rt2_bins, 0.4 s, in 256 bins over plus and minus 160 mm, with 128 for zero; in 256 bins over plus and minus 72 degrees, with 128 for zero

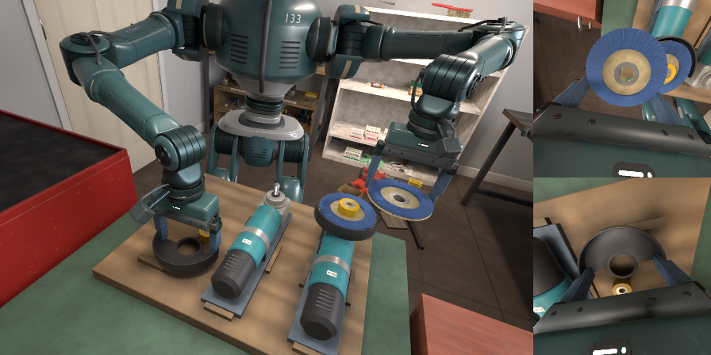R 518 -89 874, 0 0 -100, -26 -97 0, 104. L 436 306 1007, -1 0 -100, -30 -95 0, 104. Base. Camera 894 54 1292, -84 -1 -54, -8 99 10

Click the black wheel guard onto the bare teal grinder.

0 125 132 185 128 128 128 9 128 128 128 128 128 128 36 128 128 128
